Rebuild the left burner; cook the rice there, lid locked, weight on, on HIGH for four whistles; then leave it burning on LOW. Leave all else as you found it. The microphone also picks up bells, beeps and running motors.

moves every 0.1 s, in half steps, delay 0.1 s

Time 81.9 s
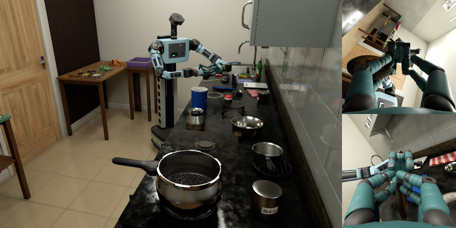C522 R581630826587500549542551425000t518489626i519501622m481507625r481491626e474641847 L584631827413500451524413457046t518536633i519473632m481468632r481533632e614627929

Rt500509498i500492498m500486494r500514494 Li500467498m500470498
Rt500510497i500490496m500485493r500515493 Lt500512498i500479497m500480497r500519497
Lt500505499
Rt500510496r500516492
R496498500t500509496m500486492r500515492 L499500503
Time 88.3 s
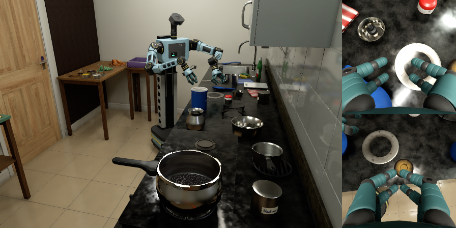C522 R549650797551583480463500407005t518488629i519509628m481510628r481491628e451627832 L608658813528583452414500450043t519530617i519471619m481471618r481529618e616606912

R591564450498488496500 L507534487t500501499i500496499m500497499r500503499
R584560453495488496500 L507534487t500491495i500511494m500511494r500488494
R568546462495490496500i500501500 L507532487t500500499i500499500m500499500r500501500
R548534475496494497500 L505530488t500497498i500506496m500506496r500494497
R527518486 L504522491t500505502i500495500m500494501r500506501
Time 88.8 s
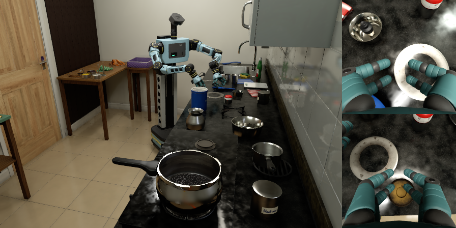C522 R568664786555582485473500404019t518482631i519518631m481517631r481482631e470625833 L610666809528583452414500450032t519525611i519476612m481477612r481523612e613610910

L502516495t500503501i500496500
L501508497m500495501
hold
hold
Lr500501500
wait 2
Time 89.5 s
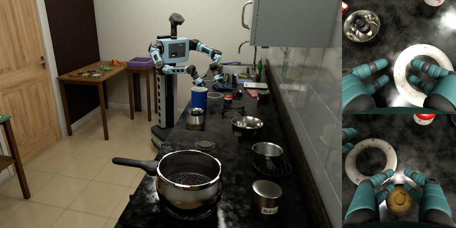C522 R571666784555582484473500404020t518482631i519518631m481518631r481482631e475624833 L611669808528583452414500450039t519528612i519472612m481472612r481527612e612611909

hold
hold
R498498501 L496498502
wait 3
R501502502 L500502500
R506510499 L500510500
R513520495 L500520496
R520528494 L501530493
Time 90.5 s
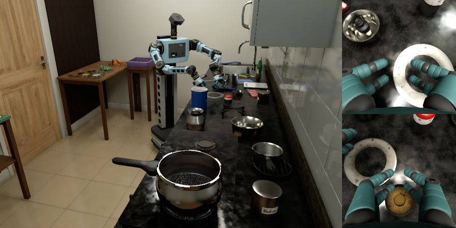C522 R572667784555582485473500404020t518482631i519518631m481518631r481482631e476624833 L611670808528583452414500450039t519528612i519472612m481472612r481528612e611611908

R515534494 L503534492
R508534498 L502534495
R495526503 L501530497
R485516506 L497522499e490504489
R475508509 L498516501
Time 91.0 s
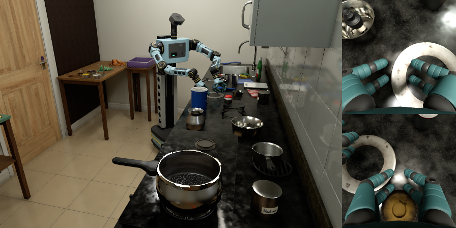C522 R574673783555582485473500404020t518482631i519518631m481518631r481482631e480624835 L611677806528583452414500450039t519528612i519472612m481472612r481528612e609614907

R469504510 L498510501
R465500512
R464500512
R464500510
R464500510 Lt500497497i500503497m500503497r500497497
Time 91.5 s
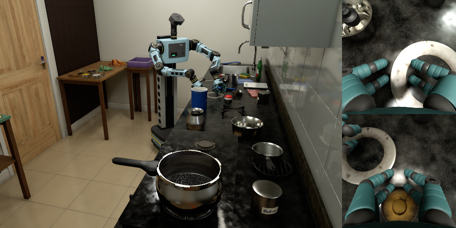C522 R568674785555582484473499404020t518482631i519518631m481518631r481482631e473627835 L611679806528583452414500450039t519528612i519472612m481472612r481528612e608614906

R465500512 Lt500491497i500509497m500509497r500491497
R465498512 L499500503t500490498i500509498m500510498r500490498
R469498510 Lt500491499i500509499m500510499r500490499
R477496508e482508505 Lm500506499r500494499
R488488507 Lt500495500i500506500
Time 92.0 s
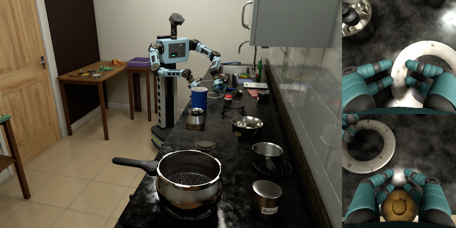C522 R561674786555582484473500404020t518482631i519518631m481518631r481482631e465630834 L611679806528583452414500450021t519518609i519481610m481481610r481519610e608615906

R495478503 Lt500499500i500501500m500502499r500498499
R500462500502500499500 Lt500499499i500502498m500504497r500496497
R500454500504502495500t500494500i500506500m500506500r500494500 Lt500498497i500504496m500507495r500493495
R495458503511506490500t500492500i500508500m500508500r500492500 Lt500497497i500506495m500509494r500491494
R485470506518510483500 Li500505497
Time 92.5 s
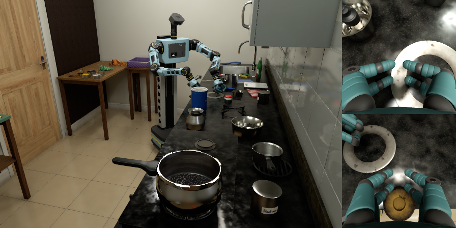C522 R560668787556581485473501404025t518479631i519520631m481520631r481480631e463629834 L611679806528583452414500450010t519513607i519487607m481482610r481519610e608614906

R477484508525514478500
R472492508529518473500 Li500501500
R471496509530520471500
R468498508530520471500
R469500510530520471500
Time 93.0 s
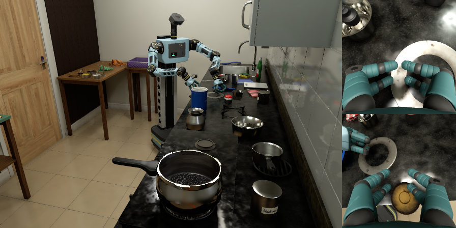C522 R556665788568573492464524410035t518474631i519526631m481526631r481474631e456632835 L611679806528583452414500450005t519512606i519491605m481482610r481519610e608614906

R468500508530518471500
R469500510532518470500
R469500510532518470500e469530532
R470500511532520470500
R470500511531520472500
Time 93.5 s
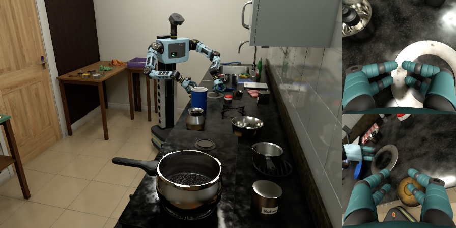C522 R550665790581558497460551424036t518474631i519526631m481526631r481474631e447637841 L611679806528583452414500450005t519512606i519491605m481482610r481519610e608614906

R469500510531520472500
R471498509530520471500
R469500510530520471500
R472500510530520471500
R470500511532518470500
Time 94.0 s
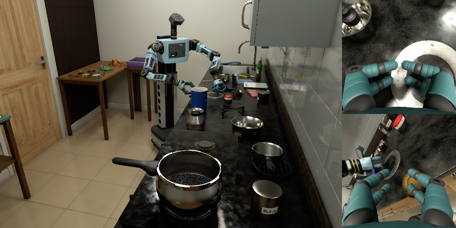C522 R543665791591541495464574444036t518474631i519526631m481526631r481474631e441643849 L611679806528583452414500450005t519512606i519491605m481482610r481519610e608615906

R472500510532518470500
R470500511532520470500
R472500510530520471500
R470498511530520471500
R472500510530520471500
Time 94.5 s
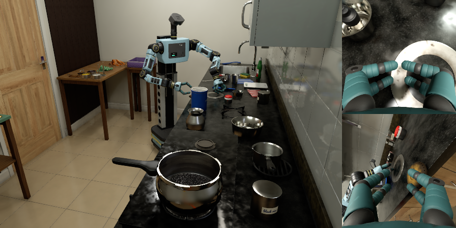C522 R538665793596525490474590465036t518474631i519526631m481526631r481474631e436648858 L611679806528583452414500450005t519512606i519491605m481482610r481519610e608615906

R470500511531520472500
R473500512531520472500
R473502512529518473500
R476510510526518473500
R481524508520514478500
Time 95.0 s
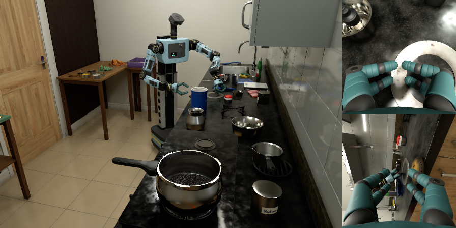C522 R531664795597507479491599491036t518474631i519526631m481526631r481474631e435652869 L611679806528583452414500450005t519512606i519491605m481482610r481519610e608615906

R489542506517510484500
R496558505
R501566502
R504558503
R504544503
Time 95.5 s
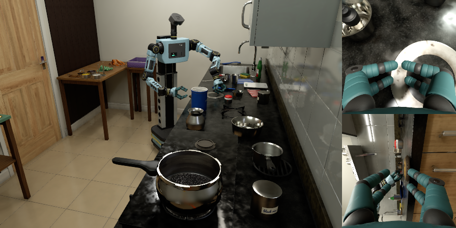C522 R530675795596500474500600500036t518474631i519526631m481526631r481474631e440655875 L611679806528583452414500450005t519512606i519491605m481482610r481519610e608615906

R501526502
R501510502500500500500
hold
hold
hold
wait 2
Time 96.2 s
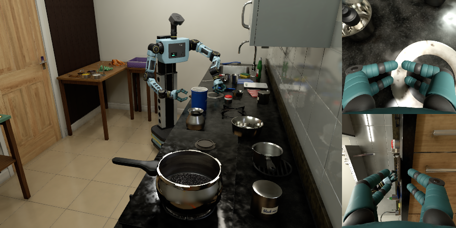C522 R530679795596500474500600500036t518474631i519526631m481526631r481474631e443656875 L611679806528583452414500450005t519512606i519491605m481482610r481519610e608615906

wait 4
R510500497t500505500i500495500m500494500r500505500
R523502492
R537502489t500505500i500495500r500505500
R544500488i500497499m500496499r500503499
R540500490498500501500t500506498i500490497m500490497r500510497
